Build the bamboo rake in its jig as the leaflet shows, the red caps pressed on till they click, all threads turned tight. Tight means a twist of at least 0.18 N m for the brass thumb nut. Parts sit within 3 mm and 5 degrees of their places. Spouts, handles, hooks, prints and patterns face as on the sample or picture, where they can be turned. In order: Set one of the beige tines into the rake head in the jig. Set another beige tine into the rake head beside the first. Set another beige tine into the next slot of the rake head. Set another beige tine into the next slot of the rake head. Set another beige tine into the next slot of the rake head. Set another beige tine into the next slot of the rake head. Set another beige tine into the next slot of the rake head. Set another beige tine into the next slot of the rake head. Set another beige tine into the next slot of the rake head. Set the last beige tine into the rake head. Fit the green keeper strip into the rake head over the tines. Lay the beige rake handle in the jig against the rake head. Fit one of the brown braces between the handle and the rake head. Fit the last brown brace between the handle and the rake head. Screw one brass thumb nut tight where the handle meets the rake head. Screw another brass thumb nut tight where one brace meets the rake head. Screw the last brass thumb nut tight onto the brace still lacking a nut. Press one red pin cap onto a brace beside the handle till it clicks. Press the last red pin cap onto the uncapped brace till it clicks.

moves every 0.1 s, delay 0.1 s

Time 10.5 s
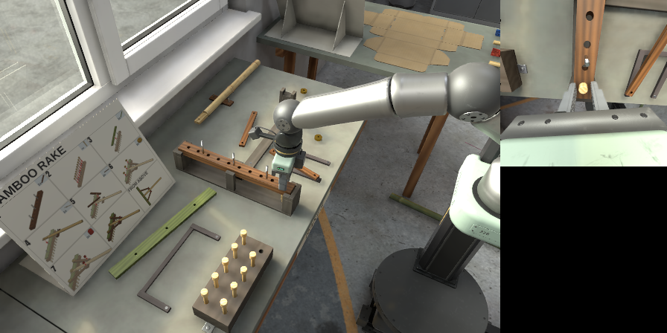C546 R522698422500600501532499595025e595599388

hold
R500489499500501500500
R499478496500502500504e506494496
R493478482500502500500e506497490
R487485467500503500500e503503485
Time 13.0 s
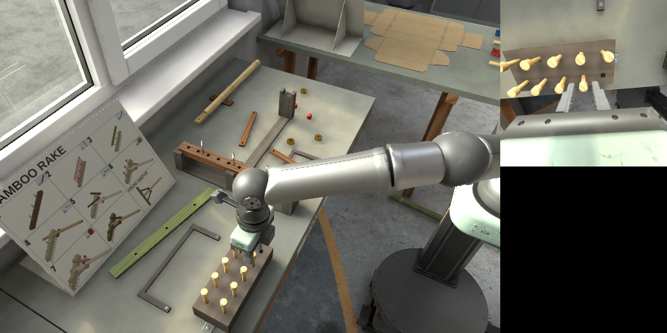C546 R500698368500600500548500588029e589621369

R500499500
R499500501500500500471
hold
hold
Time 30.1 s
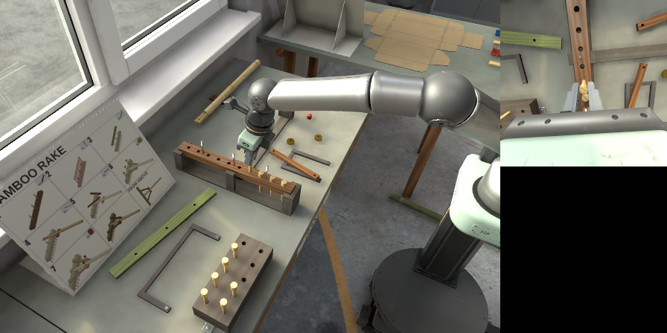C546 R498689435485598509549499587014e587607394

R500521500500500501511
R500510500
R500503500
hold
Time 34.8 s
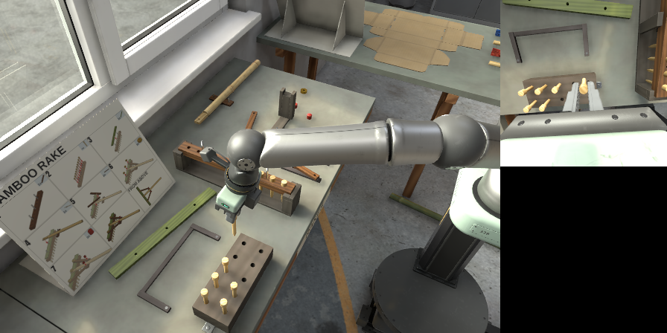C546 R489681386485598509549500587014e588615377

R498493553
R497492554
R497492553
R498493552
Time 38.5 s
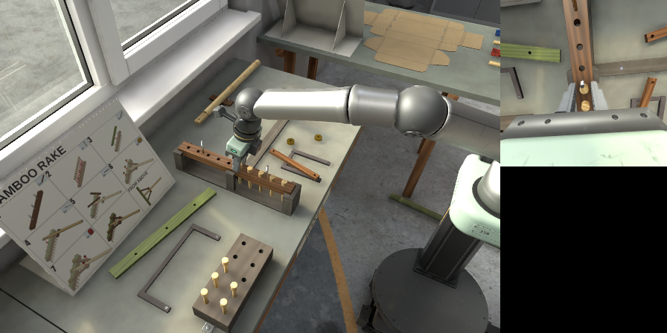C546 R491697439485598508549500587025e580618399

R500483473502500502500
R499494456502500503500
R499498447502500504500
R500498446502500504500
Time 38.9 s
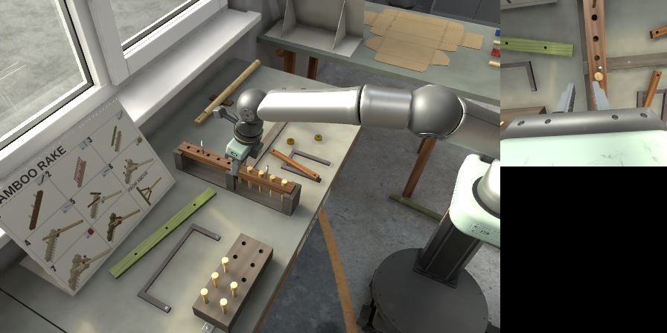C546 R490691428481598510548500587030e584613391

R499499445502500503500
R499499446502500503500e512503466
R499499447502500504500
R500499446502500504500
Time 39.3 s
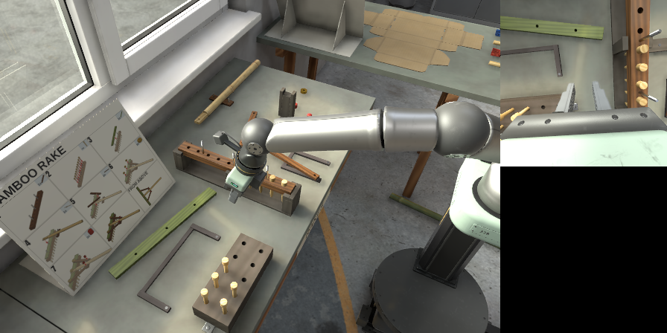C546 R490690404476596514549500587030e590612376

R499499446502500504500
R499498446502500504500
R499499446502500504500
R499499446502499504500
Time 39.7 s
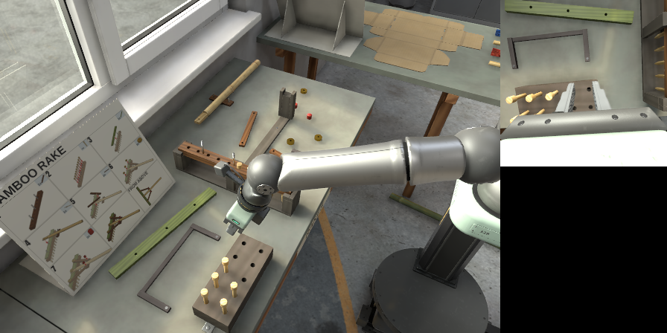C546 R490690380470594517549500587030e595615364

R499499447502500504500
R500498451502500503500
R500499461502500502500
R499499473501500502500
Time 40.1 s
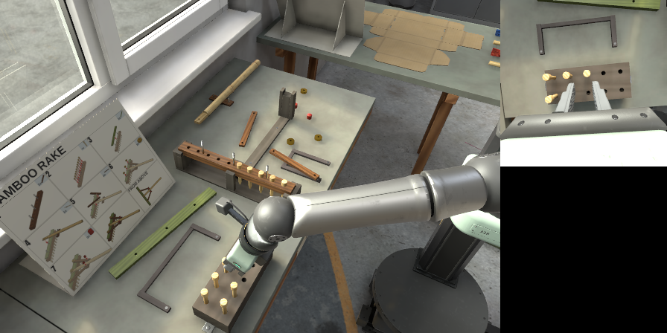C546 R489689357465592520548500588030e599621354

R500500486
hold
hold
hold
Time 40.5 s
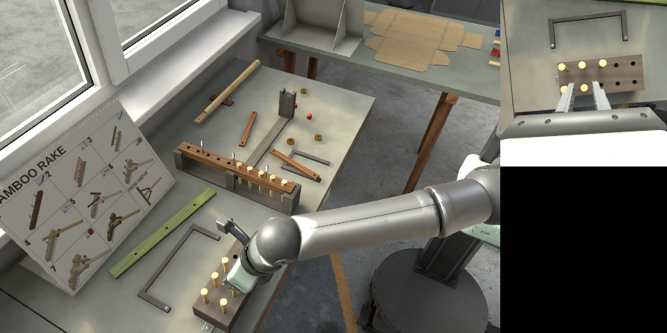C546 R489689349463591521549500587030e599624352

R500510500e501506496
R499519500
R499522499
R500517501
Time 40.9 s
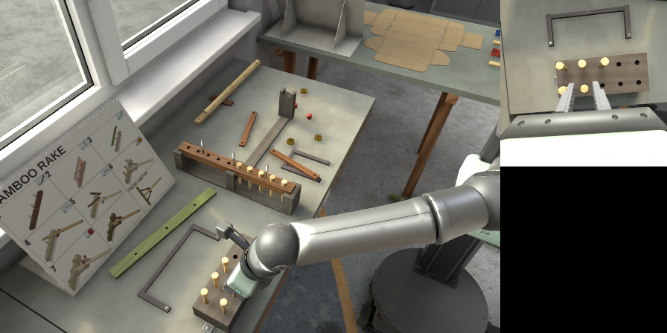C546 R489694349463591521548500588030e599626351

R501510500
R500503499
hold
R500500500500500500470
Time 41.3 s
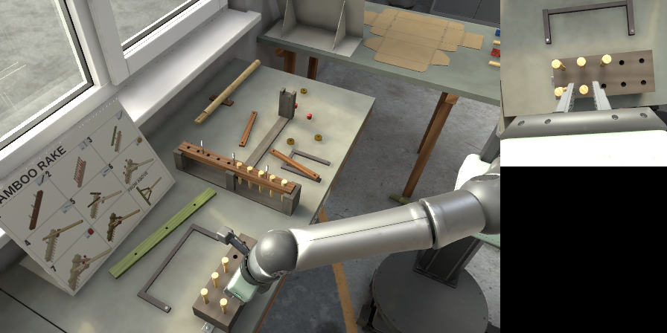C546 R489698349463591521548500588030e599628350

hold
hold
hold
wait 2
R500488500
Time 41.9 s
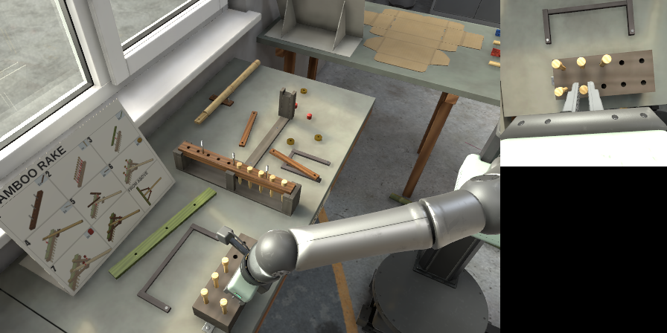C546 R489698349463591521548500588014e599628350

R500475501
R500464502
R499459506
R498459518
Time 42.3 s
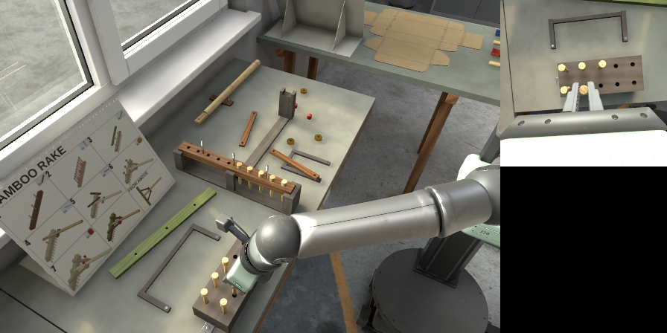C546 R489688349463591520548500588014e599624352

R496465532
R494479544
R494492550
R494499553e495490516
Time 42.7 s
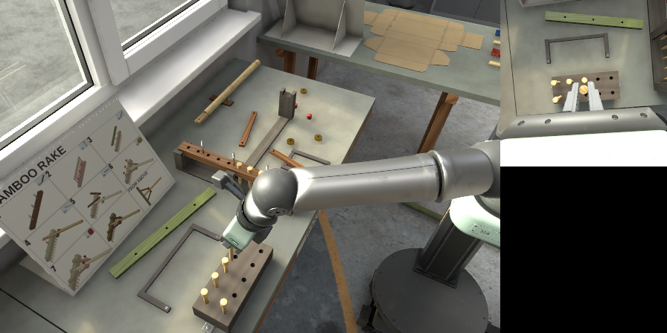C546 R487673365463591520548500588014e599615358

R494500553
R494501552
R493500552
R493500552
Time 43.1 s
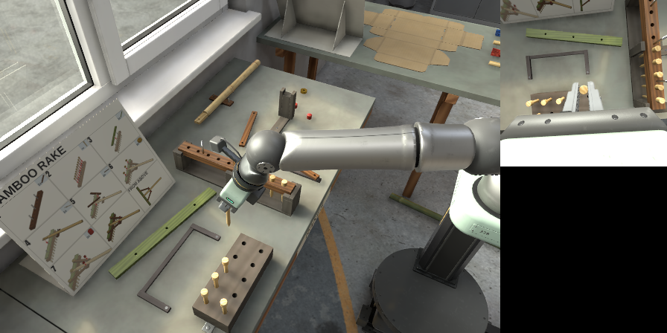C546 R485673389463591520548500588014e596610366

R494500553
R494500553
R494500552
R494501552
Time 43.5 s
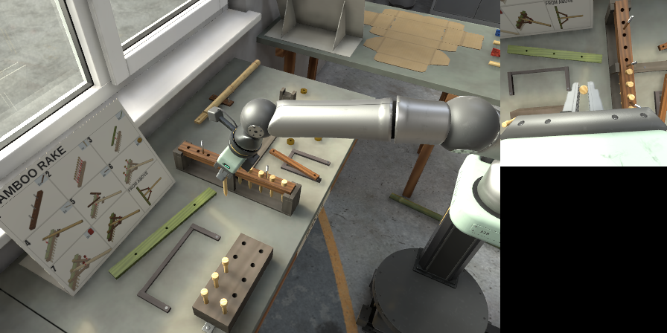C546 R482673412463591521548500588014e591608378

R494501552e488505527
R497503551
R502505547
R506506536
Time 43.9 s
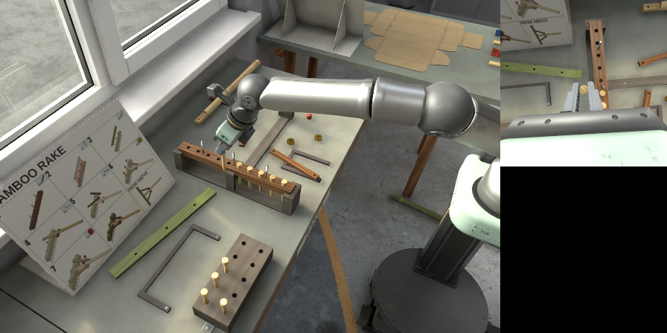C546 R480675435463591520548500588014e586610390

R507507524
R504504511
hold
R500500500
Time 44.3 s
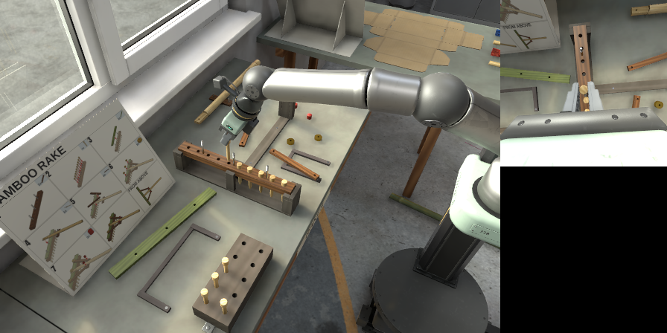C546 R483677444463591520548500588014e586609396

hold
R500501500
R500506500
R500512500
R500517501
R500521500
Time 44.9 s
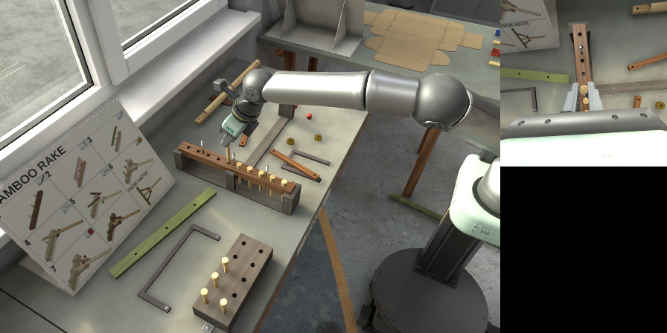C546 R483679444463591521548500588014e585609396

R500527500
R500532500
R500529500
R500521500500500500511
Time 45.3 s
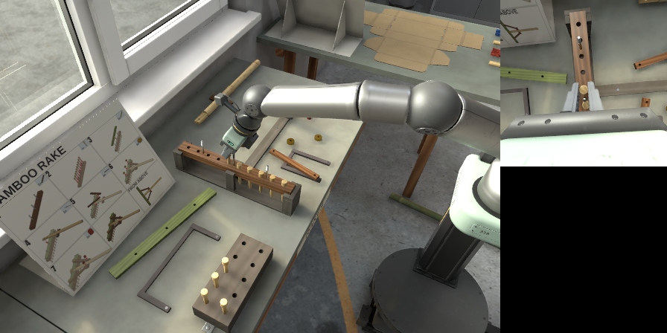C546 R483691444463591521548500587014e583613395

R500511500
hold
hold
hold
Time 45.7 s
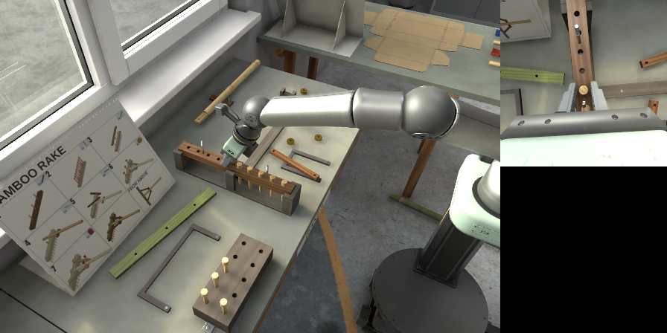C546 R483697444463591521548500587025e582616396

hold
R500487500
R500473499500500500505
R501461493e508487493
R501459484
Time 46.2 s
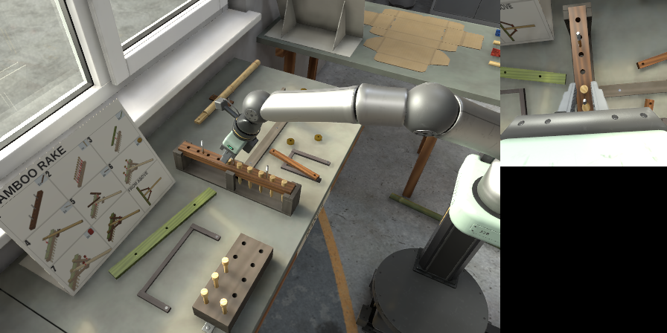C546 R482691444463591521548500587030e583613395

R500468468
R501482455
R501497447
R501506447
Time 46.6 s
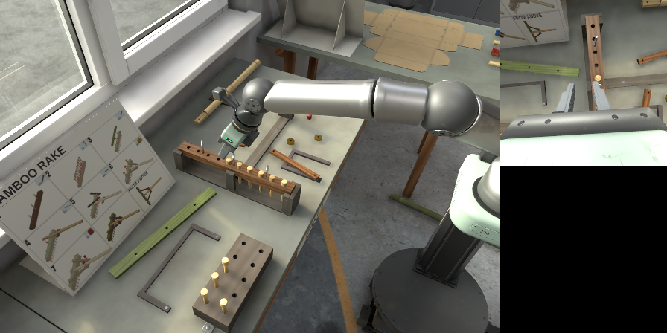C546 R483677431463591520548500588030e588608388

R500511447
R501511445
R501510446
R501510447
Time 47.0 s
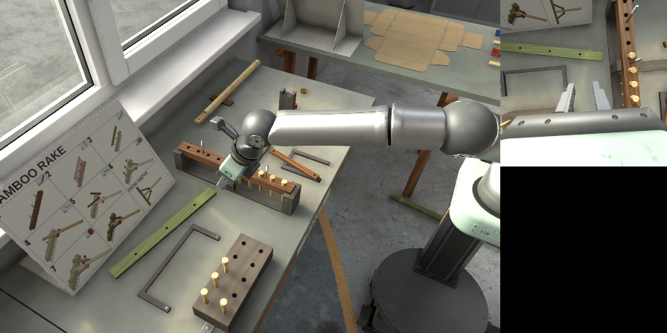C546 R483681407463591521548500587030e591610375

R501511447e506515474
R501510447e506517475
R501510447
R501510451
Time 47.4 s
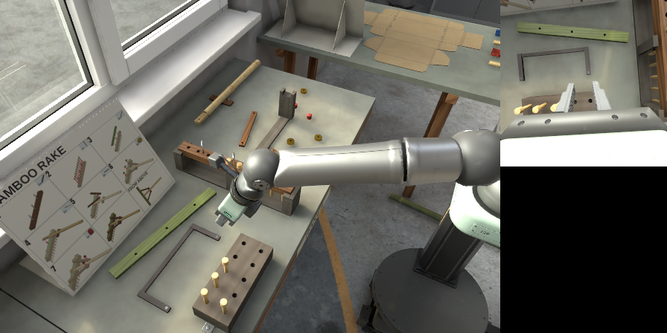C546 R483685383463591521548500587030e594617364

R501508462
R500505473
R500503486
hold
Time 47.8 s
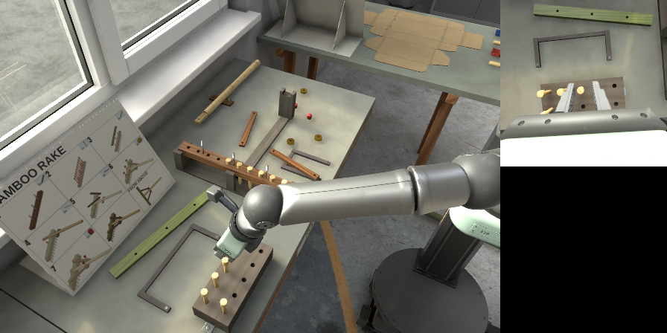C546 R484689366463591521549499587030e595623358

hold
hold
R500509500
R500518501
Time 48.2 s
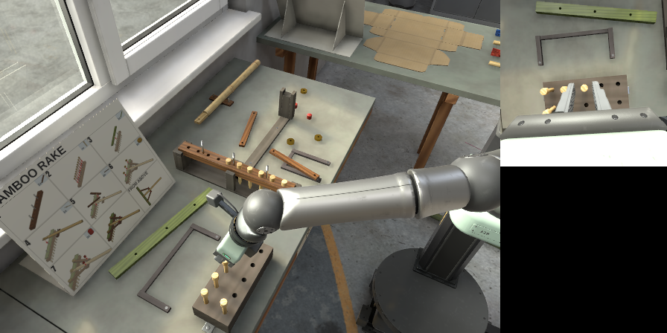C546 R484689364463591521548500587030e595623358

R499521500
R500518500
R500511500500500501500
hold
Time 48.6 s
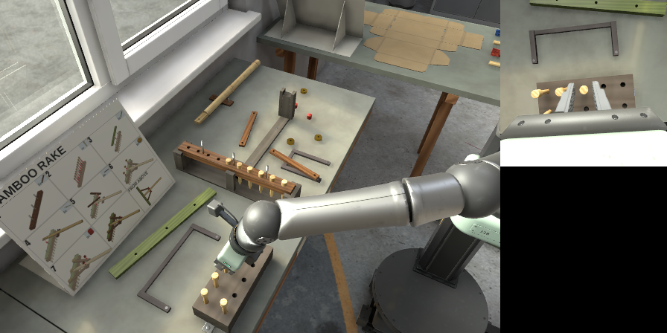C546 R484698365463591521548500587030e594626357

hold
R500499501500500500470
hold
R500500500
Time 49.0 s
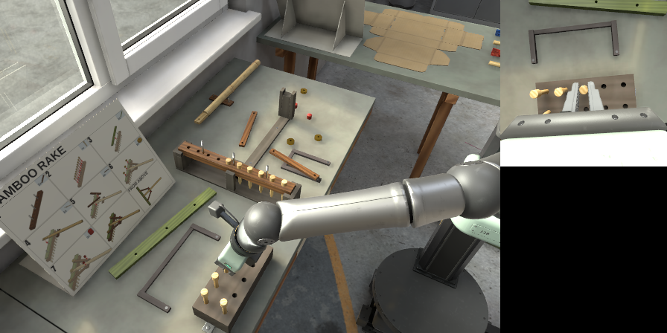C546 R484698365463590521548500587014e594626357

hold
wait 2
R500489500
R500476501
R500466504
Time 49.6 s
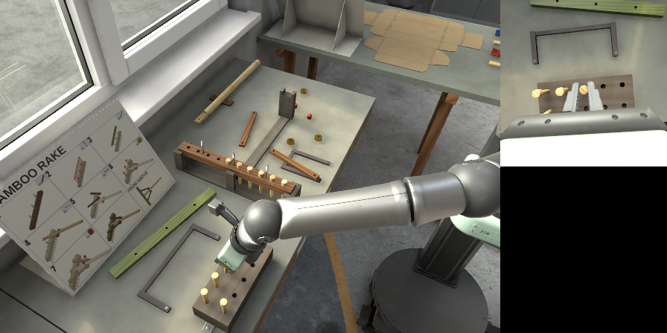C546 R484695365463590521548500588014e594626357

R498464510
R495472526
R493484542e494490517
R492492550e492491520
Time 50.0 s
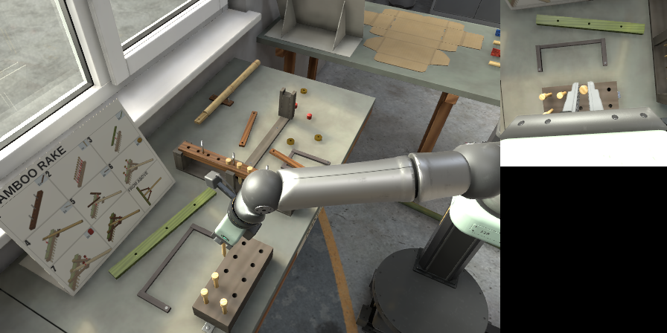C546 R482681373463590521548500587014e594619361

R492494550e490493522
R491494550e489495524
R491495551e489496525
R492495551e489497526
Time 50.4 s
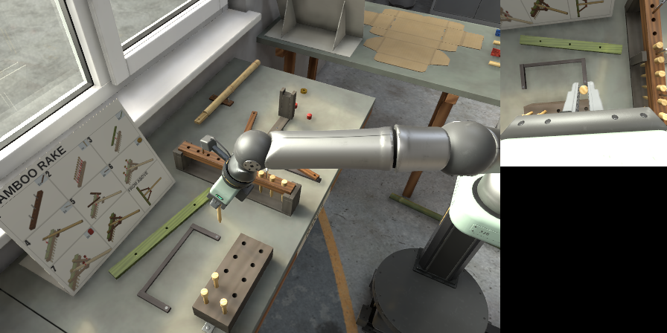C546 R479679395463591520548500587014e590616371

R492495550
R492495550
R491494550
R491494550
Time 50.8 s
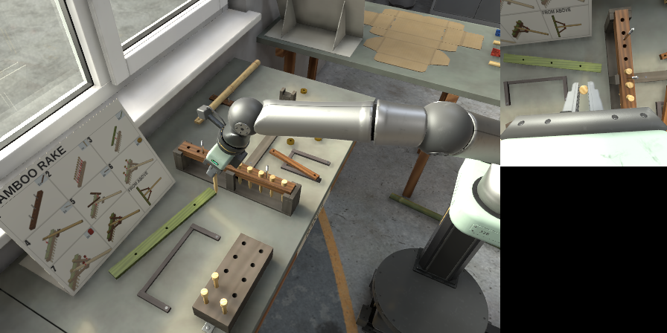C546 R475676418463591521548500587014e585615383

R492495550
R496498549
R501502545
R505505534
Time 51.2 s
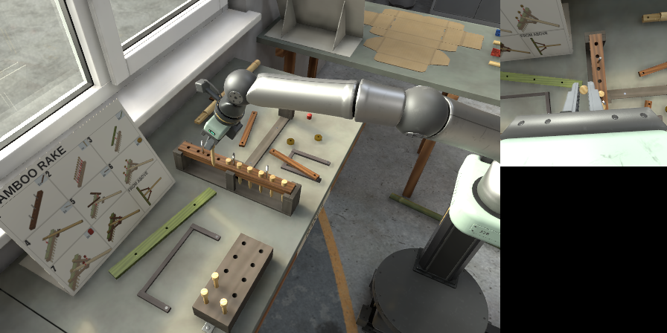C546 R473675440463591520548500588014e581617398

R506505523
R504503510501500500500
R502502503
hold
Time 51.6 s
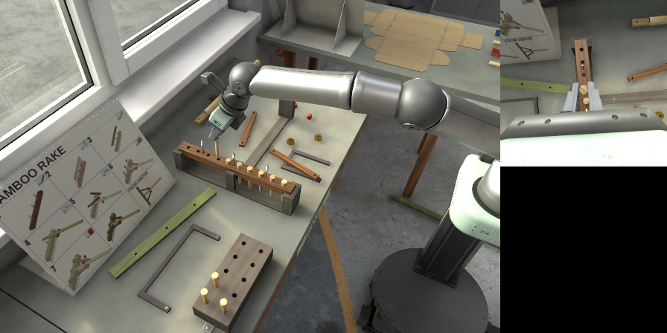C546 R475677448463590521548500588014e581616403

hold
R500506500
R500513499
R500518499
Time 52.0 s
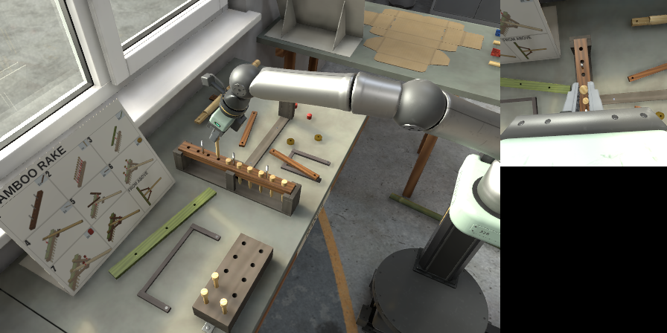C546 R475678448463590521548499587014e581617403

R500520500
R500527500e496510496
R500532500e495513495
R500529500
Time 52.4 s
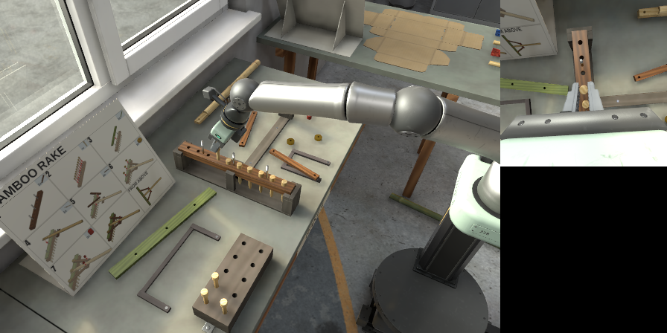C546 R475689448463590521548499588014e579620402

R500520500500500500511
R500511500
R500503500
hold
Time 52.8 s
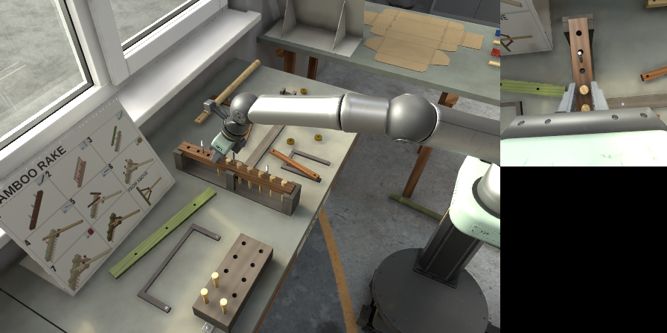C546 R475697448463590521548499587025e578624401

hold
hold
hold
hold
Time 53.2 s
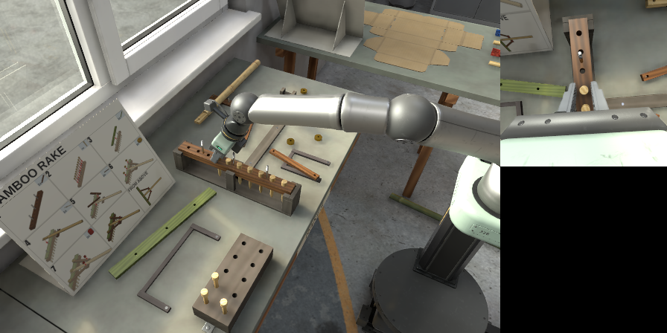C546 R475697448463590521548499588025e578624401

hold
R500489498
R501480493500500501505
R502483476501500502500
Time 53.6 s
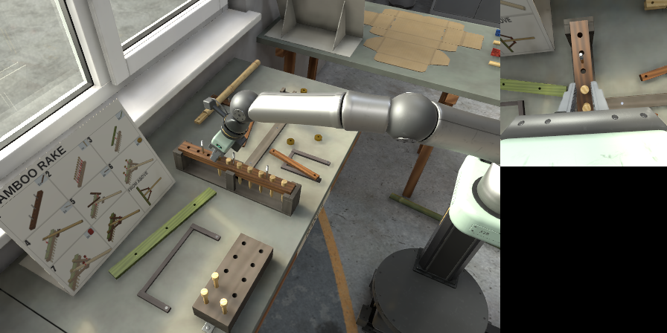C546 R475693447463590521548499588025e578623401

R503494459501500502500
R504498449501500502500
R505499449501500502500
R505499448501500503500
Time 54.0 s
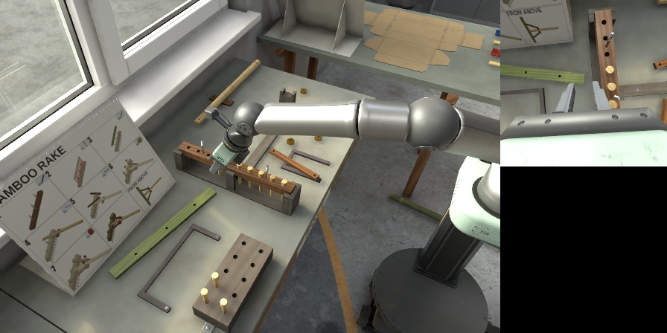C546 R476690429460589522548500588030e583617389

R505499448502500502500e514500462
R505499448502500502500e513504463
R504500448501500502500
R505499449501500502500
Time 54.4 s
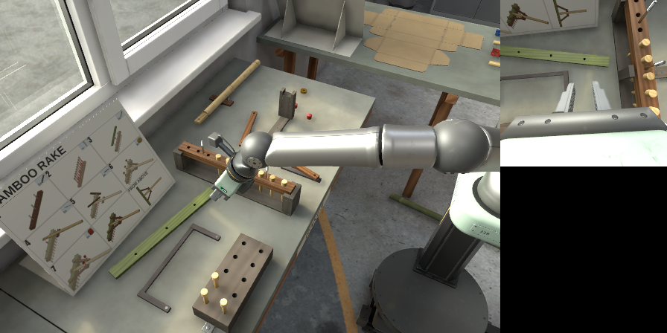C546 R478690406456587524548500588030e589617373

R504498449501500503500
R504499448501500503500
R505500449501500502500
R505499448501500502500
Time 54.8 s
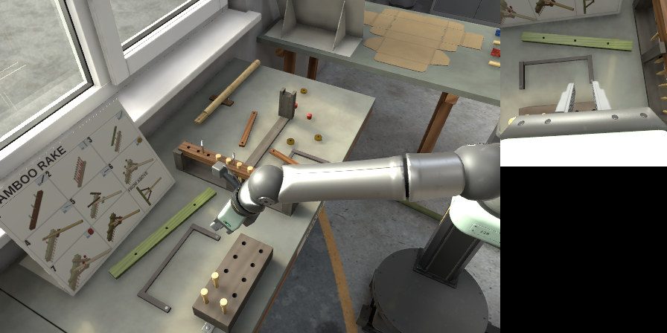C546 R480689383453584526548500588030e595619360

R504499448501500503500
R504499449502500503500
R504499449502500502500
R504499450501500502500
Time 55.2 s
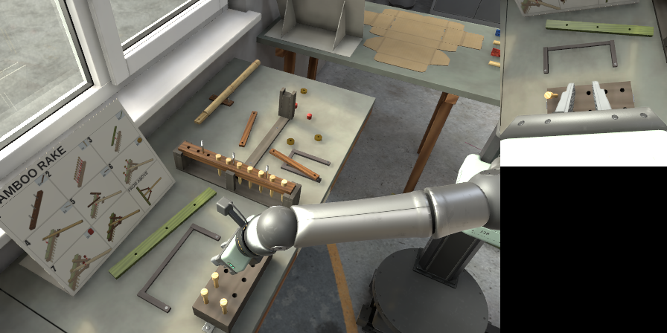C546 R482689360450582528548500588030e600625350

R504500453501500502500e505519487
R503499463501500502500e504517490
R502500474
R501500488
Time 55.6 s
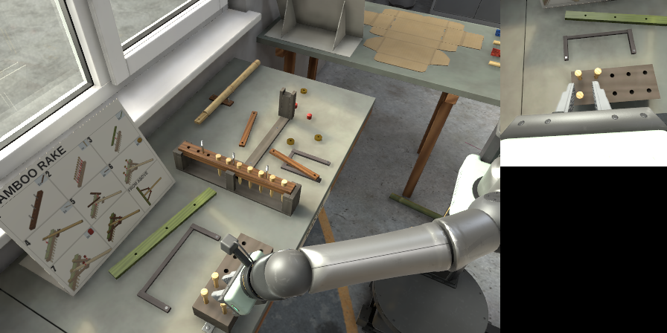C546 R484688342448580529548500587030e602633344

hold
hold
hold
R500509500
R500518500
